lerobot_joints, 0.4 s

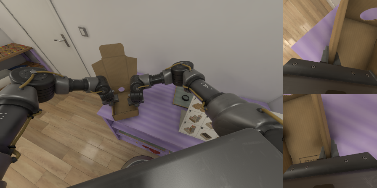R joints 78 12 -103 93 -71 -32 168, 547 -83 50, 34 0 -94, 0 -100 0, 9. L joints 88 7 -122 83 -54 -17 -12, 601 88 51, 34 0 -94, 1 -100 0, 9. Torso joints 787. Base. Head -15 50. Camera 125 -20 679, 62 -17 -77, -26 -97 0
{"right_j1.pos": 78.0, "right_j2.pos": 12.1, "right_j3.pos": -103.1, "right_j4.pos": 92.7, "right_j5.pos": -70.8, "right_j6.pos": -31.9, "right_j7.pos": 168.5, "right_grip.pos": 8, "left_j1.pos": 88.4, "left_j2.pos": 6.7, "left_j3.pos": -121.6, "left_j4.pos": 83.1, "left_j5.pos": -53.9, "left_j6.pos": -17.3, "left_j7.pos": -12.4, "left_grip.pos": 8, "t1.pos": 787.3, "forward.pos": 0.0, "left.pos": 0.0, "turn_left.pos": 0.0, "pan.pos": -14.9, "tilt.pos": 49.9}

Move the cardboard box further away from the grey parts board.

{"right_j1.pos": 78.1, "right_j2.pos": 12.3, "right_j3.pos": -103.0, "right_j4.pos": 93.0, "right_j5.pos": -71.0, "right_j6.pos": -31.9, "right_j7.pos": 168.8, "right_grip.pos": 0, "left_j1.pos": 88.4, "left_j2.pos": 6.5, "left_j3.pos": -121.6, "left_j4.pos": 83.2, "left_j5.pos": -54.3, "left_j6.pos": -17.9, "left_j7.pos": -11.6, "left_grip.pos": 0, "t1.pos": 787.3, "forward.pos": 6.4, "left.pos": 0.0, "turn_left.pos": 0.0, "pan.pos": -14.9, "tilt.pos": 49.9}
